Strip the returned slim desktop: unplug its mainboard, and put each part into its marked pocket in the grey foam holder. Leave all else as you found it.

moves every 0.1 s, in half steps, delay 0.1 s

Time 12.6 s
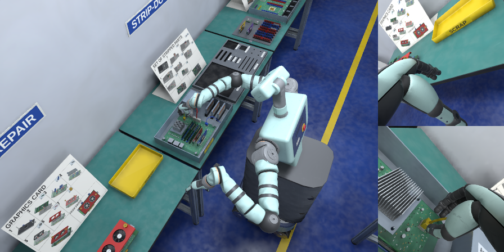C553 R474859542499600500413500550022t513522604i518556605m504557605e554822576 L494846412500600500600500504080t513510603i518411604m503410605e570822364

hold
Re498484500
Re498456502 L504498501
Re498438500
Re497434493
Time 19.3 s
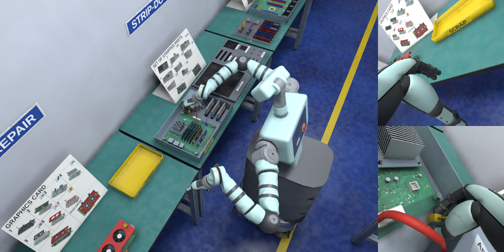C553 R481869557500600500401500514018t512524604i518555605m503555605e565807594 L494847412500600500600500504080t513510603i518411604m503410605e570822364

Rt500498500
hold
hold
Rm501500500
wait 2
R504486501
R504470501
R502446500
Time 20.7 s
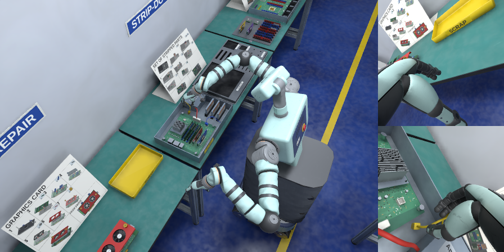C553 R482850556500600500401500514024t512521604i518558605m504558605e567796594 L494847412500600500600500504080t513510603i518411604m503410605e570822364

R533488456500534500500t500491500i500508500m500508500
R536498452500534500500t500486500i500513500m500513500e486464460
R533508456500532500500t500484500i500516500m500516500e482468456
R530520463500530500500
R522540474500518500500
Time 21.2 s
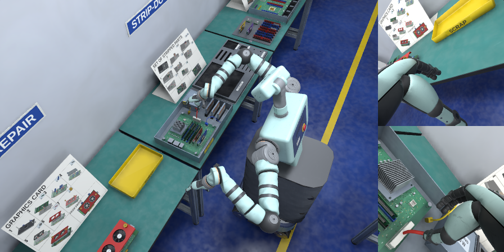C553 R490847544500600500409500542048t512509605i518570606m504570606e565786585 L494847412500600500600500504080t513510603i518411604m503410605e570822364

R516552483
R510546492
R504528499
R504512501
hold
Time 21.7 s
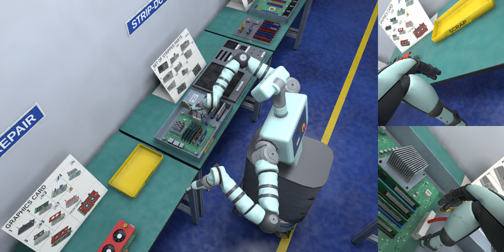C553 R493859540500600500413500549061t512503604i518576605m504576606e561789582 L494847412500600500600500503080t513510603i518411604m503410605e570822364

hold
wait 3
R502496502
hold
hold
R500504500500502500500
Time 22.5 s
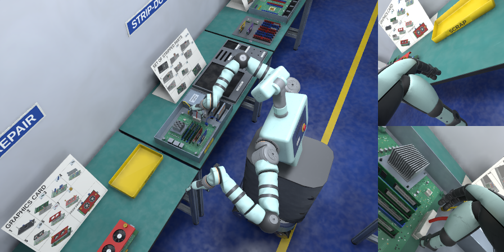C553 R493859540500600500413500549061t512503604i518576605m504576606e561790582 L494847412500600500600500504080t513510603i518411604m503410605e570822364

R500512500
R502518500
R502522500
R502522500
R504516501
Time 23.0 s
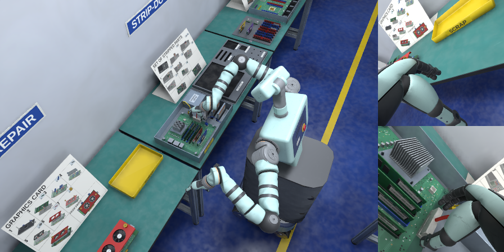C553 R493864540500600500413500550061t512503604i518576605m504576606e560792581 L494847412500600500600500504080t513510603i518411604m503410605e570822364

R504508501
hold
hold
Rt501503500i500498500m500497500
Rt501505500i500496500m500495500
Rt500505500i500495500
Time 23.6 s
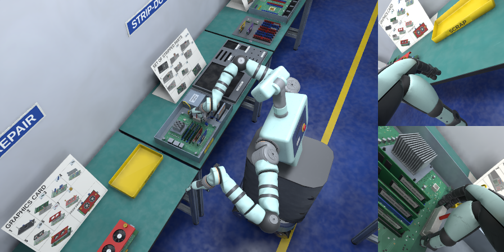C553 R493866540500600500413500550058t513504604i518575605m504575606e559794581 L494847412500600500600500504080t513510603i518411604m503410605e570822364

Rt500505500i500495500m500495500
Rt500505500i500495500m500495500
Rt500499500i500495500m500495500
Rt500501500i499500500m500499500
Rt500508500i500496500m500498500
Rt501517499i500492499m500496499
Rt501521497i500488498m500494498
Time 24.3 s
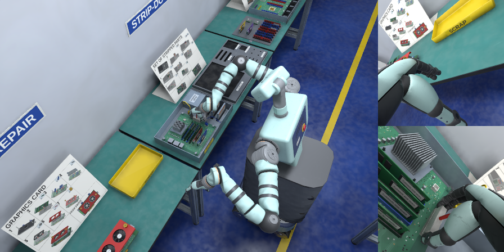C553 R493866540500600500413500550049t513507604i518569605m504569606e559794581 L494847412500600500600500504080t513510603i518411604m503410605e570822364

hold
Rt501521497i499490499m500490498
hold
hold
R502488502
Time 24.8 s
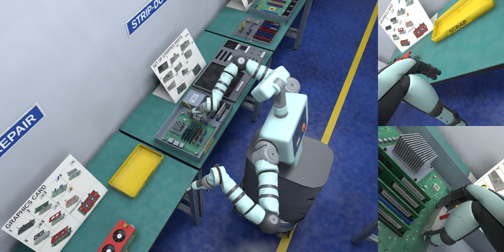C553 R493866540500600500413500550044t512510605i519564605m503569605e559794581 L494847412500600500600500504080t513510603i518411604m503410605e570822364

R502480502
R504472503
R505466505500498500500
R512476511500490500500
R517490516500480500500i499495499m502488498
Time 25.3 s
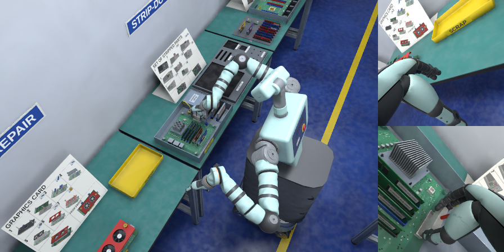C553 R494862540500600500412500548040t513512605i518560605m502571606e560792582 L494847412500600500600500504080t513510603i518411604m503410605e570822364

R522496521500472500500t500516497i499499499
R526498524500468500500t500518496i499498499m502486497
R522504521500474500500
R518512514500480500500
R511518506
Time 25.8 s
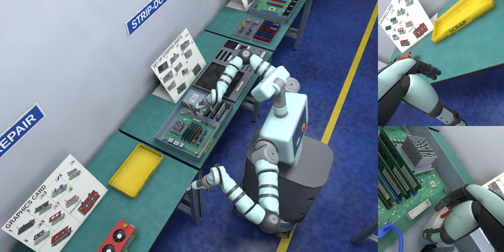C553 R499862545500600500403500525040t513513604i518560604m502571606e567793593 L494847412500600500600500503080t513510603i518411604m503410605e570822364

R505518505
R504510503
hold
R502498500
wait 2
R504502503
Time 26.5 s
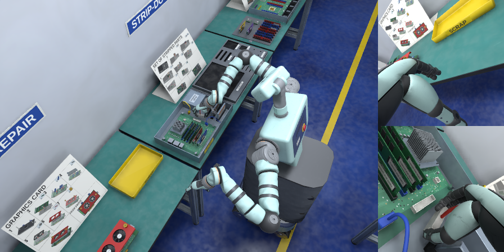C553 R499866546500600500403500523040t513513604i518560604m502571606e568796595 L494847412500600500600500504080t513510603i518411604m503410605e570822364

R504506503
R502508502
R502508500
R502506502t499517497m502485497
R501506504t499513498m502489498
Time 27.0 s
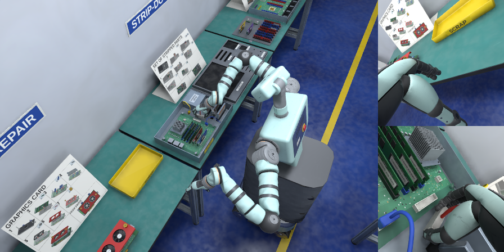C553 R499868546500600501403500523040t513513604i518560604m502571606e567798595 L494847412500600500600500504080t513510603i518411604m503410605e570822364

Rt500504500i500499500m501496500
Rt500499500i500501500m500501500
Rt500499500i500502500m500501500
Rt500499500i500503500m500502500
Rt500498500i500503500m500502500
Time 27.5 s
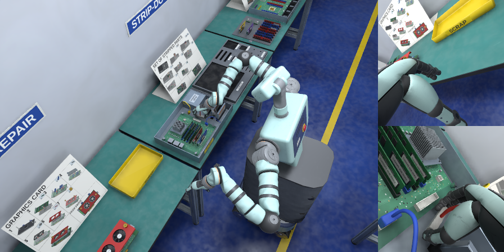C553 R499868546500600501403499523043t513511605i519561605m502573606e567798595 L494847412500600500600500504080t513510603i518411604m503410605e570822364

Rt500494500i500508501m500505500
Rt500491500i499517501m500509500
Ri499516500m501506499
Rm501502499
Ri500505499m501498500
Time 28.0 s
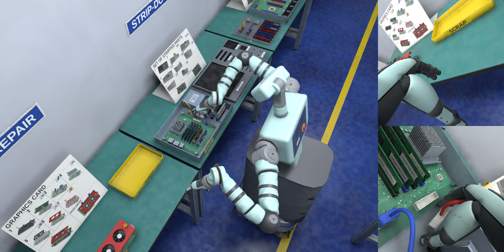C553 R499869546500600501403500523062t513503605i518575606m502581606e567798595 L494847412500600500600500503080t513510603i518411604m503410605e570822364

Ri500499500m500496500
Rm500497500
Ri500498500
hold
Ri500499500
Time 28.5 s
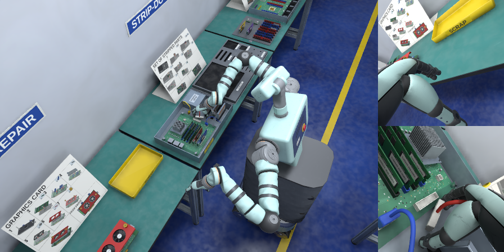C553 R499869546500600500403500523064t513501605i518578605m503578605e567798595 L494847412500600500600500504080t513510603i518411604m503410605e570822364

hold
R504494501
R504484501
R502468500
R502440500
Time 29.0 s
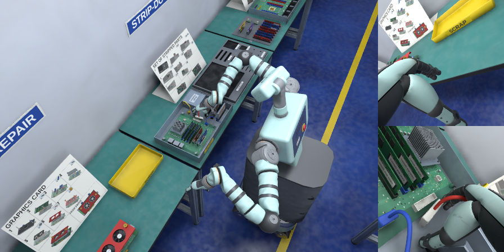C553 R499867546500600500403500523063t513501605i518577605m503577605e568797595 L494847412500600500600500504080t513510603i518411604m503410605e570822364

R504418499
R507412493e514448491
R509418486500504500500t499502500i500496500m500497500e510446480
R520446463500518500500t499508500i500491500m500492500
R530480445500532500500t500512500i500487500m500488500
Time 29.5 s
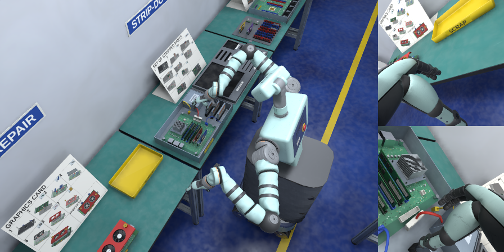C553 R501847544500600500404500526060t513502605i518575605m503576605e572785593 L494847412500600500600500504080t513510603i518411604m503410605e570822364

R530502443500536500500t500511500i500487500m500488500
R527516448500534500500t500510500i500493500m500489500
R522540464500520500500t500508500i500495500m500495500
R515558478500506500500t500503500i500497500m500496500
R508552491t500503500
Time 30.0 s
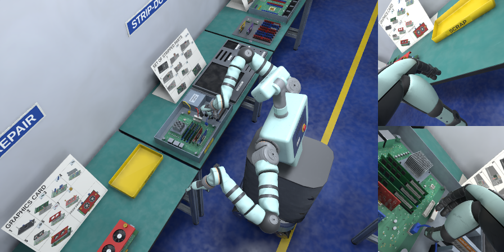C553 R507852530500600500413500550031t513517605i518561605m503561605e565777578 L494847412500600500600500504080t513510603i518411604m503410605e570822364

R502534498t500504499i500497499m500497499
R502516500t500502500i500499500m500499500
hold
hold
R504496501
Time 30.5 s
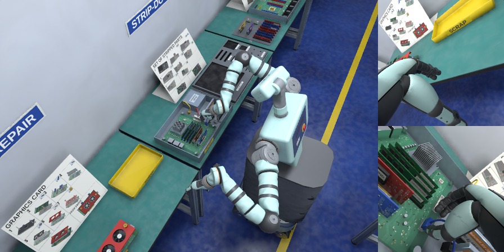C553 R507859530500600500413500550026t513520605i518559605m503559605e562782576 L494847412500600500600500504080t513510603i518411604m503410605e570822364

R504498501
R504504501
R504510499
R504516499
R504522501
R502522502
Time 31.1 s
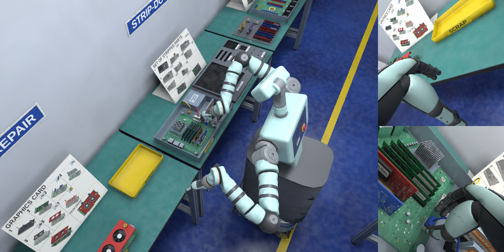C553 R508862529500600500413500550026t513520605i518559605m503559605e561783576 L494847412500600500600500504080t513510603i518411604m503410605e570822364

R502516500
R504508501
hold
hold
Rt500503500i500498500m500497500
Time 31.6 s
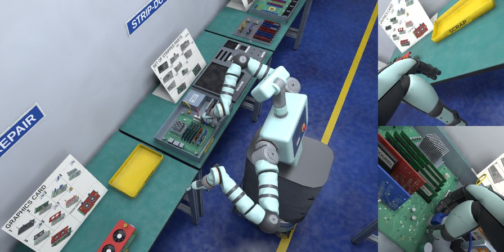C553 R508866530500600500413500550026t513520605i518559605m503559605e560786576 L494847412500600500600500504080t513510603i518411604m503410605e570822364

Rt500505500i500496500m500495500
Rt500505500i500496500m500495500
R502498500t500505500i500495500m500495500
Rt500505500i500495500m500495500
Rt500505500i500497500m500499500
Rt500504499i500498499m500498499
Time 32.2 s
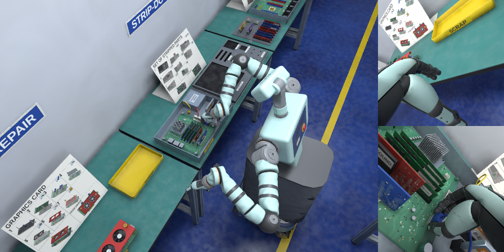C553 R508866530500600500413500550015t513526605i518554606m503553606e560786576 L494847412500600500600500504080t513510603i518411604m503410605e570822364

Rt501510497i500493498m500496498
Rt502517493i499489496m501493497
Rt502518493i499487496m501493497
R502496500t501516494i499489496
Rt501512496i500491497m500494498
hold
Rt501513496
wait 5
R502488500
R502478500
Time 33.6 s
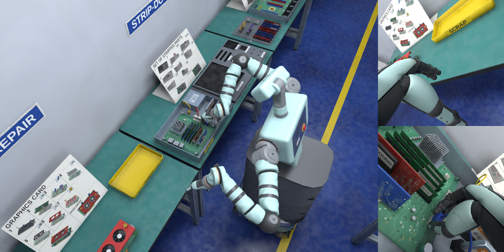C553 R508866530500600500413500550012t513527604i519552605m503552605e560786576 L494847412500600500600500504080t513510603i518411604m503410605e570822364

R504470501t501515495i499491497
R504468503500502502500t502516494i499490496m501494497
R502480509500512500500t501514496i499492498m501495498
R501492516500524500500t501513496
R498496520500532500500
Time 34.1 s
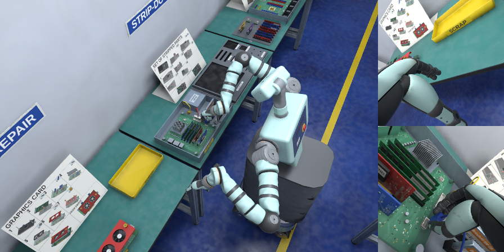C553 R508861530500600500415500553011t513527604i519552605m503552605e561782576 L494847412500600500600500504080t513510603i518411604m503410605e570822364

R500496522500534500500i499491497
R501498523500536500500
R501498523502536500500
R500498522502536500500
R500500520500534500500
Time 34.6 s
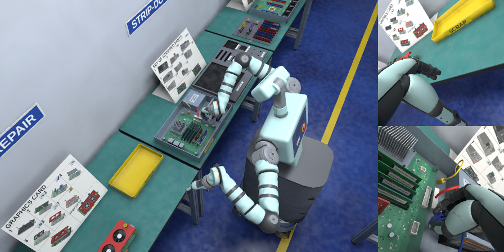C553 R507861536500600500437500578012t513527605i518552605m504552605e560780570 L494847412500600500600500504080t513510603i518411604m503410605e570822364

R500504518500530500500
R501508516500522500500
R502514511500512500500
R501518504
R502512500
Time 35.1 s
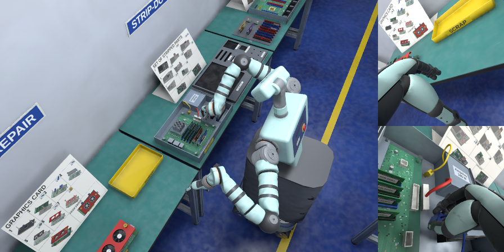C553 R507864541500600500457500590012t513527605i518552605m504552605e559780567 L494847412500600500600500504080t513510603i518411604m503410605e570822364

hold
hold
hold
R502502502
R502506502
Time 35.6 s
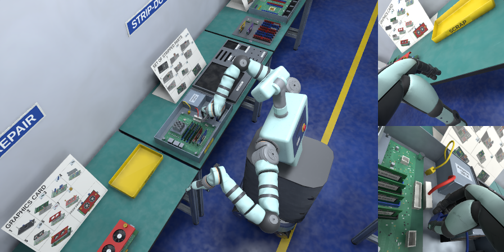C553 R507866541500600500457500590012t513527605i518552605m504552605e558781566 L494847412500600500600500504080t513510603i518411604m503410605e570822364

R502508500
R504506501
R504504501
R502504500t501510497i499494498m500496498
Rt500503499i500498499m500499499
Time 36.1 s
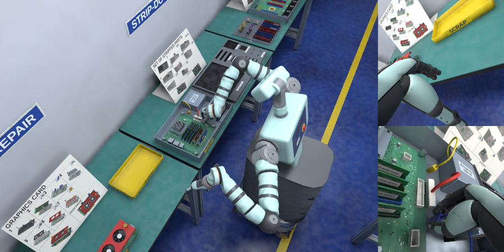C553 R507869541500600500457500590012t513527605i518552605m504552605e558783566 L494847412500600500600500504080t513510603i518411604m503410605e570822364

Rt500499500i500501500m500501500
Rt500499500i500501500m500501500
Rt500498500i500502500m500502500
Rt500498500i500502500m500502500
Rt500494500i500505500m500506500
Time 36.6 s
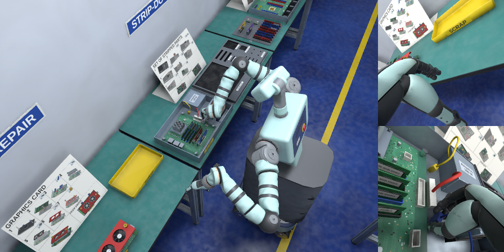C553 R506869541500600500457500590016t513525605i519555605m503554605e557783566 L494847412500600500600500504080t513510603i518411604m503410605e570822364

Rt500493500m500505500
Rt500493500i499503500m500503500
hold
Rt500499500
Rt500501500
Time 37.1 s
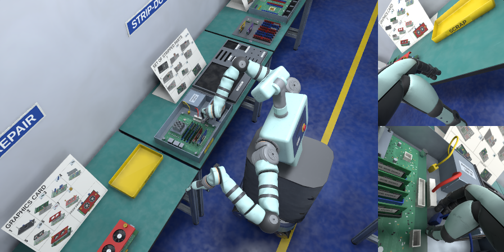C553 R506869541500600500457500590027t512518604i518559605m503559605e557783566 L494847412500600500600500504080t513510603i518411604m503410605e570822364

hold
Rt500502500
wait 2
R504486501
R504470501
R502444500
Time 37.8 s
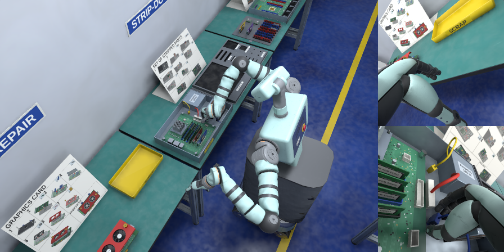C553 R507867541500600500457500590026t513520604i518559605m503559605e558782566 L494847412500600500600500504080t513510603i518411604m503410605e570822364

R502424502
R505414507
R508418512500498500500
R510444520500486500500
R513470527500474500500t500503500i500497500m500497500
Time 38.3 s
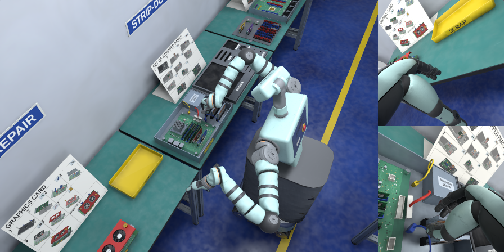C553 R507847542500600500455500589026t513520604i518559605m503559605e565771568 L494847412500600500600500504080t513510603i518411604m503410605e570822364

R514486533500468500500m500498499e524512564
R515494538500466500500t501511498i500493499m500496499
R517498538500464500500t500502500i500498500m500499500
R519496539500464500500t501508498i500494499m500497500
R518498540500466500500t500496501i500502501m500500501
